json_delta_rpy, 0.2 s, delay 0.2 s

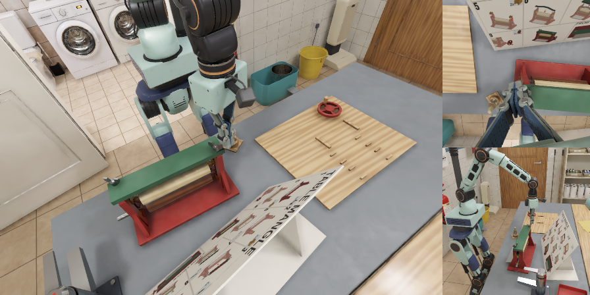R 533 -37 1032, 0 0 -100, 28 -96 0, 0. Base. Camera 848 -196 1407, -60 27 -75, 52 85 -11

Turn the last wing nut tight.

{"arm": {"position": {"x": -3.9, "y": -19.3, "z": -0.1}, "rotation": {"roll": 0.0, "pitch": 0.2, "yaw": 4.1}}}
